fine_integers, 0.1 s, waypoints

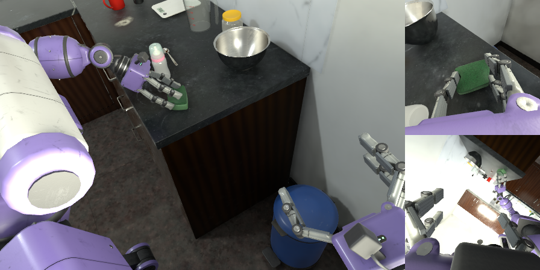R 525 -198 1079, 25 96 -9, -90 21 -37, 128. L 479 382 866, 64 -42 -64, -52 -86 4, 67. Camera 281 -356 1475, 23 63 -75, 87 -47 -13
52511,-19782,107922,-12791,11272,7000,12790,47919,38201,86596,25359,-6763,11719,6724

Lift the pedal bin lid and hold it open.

52991,-18906,104922,-13230,11407,6468,12492,48361,37960,87596,25244,-8353,12851,6622
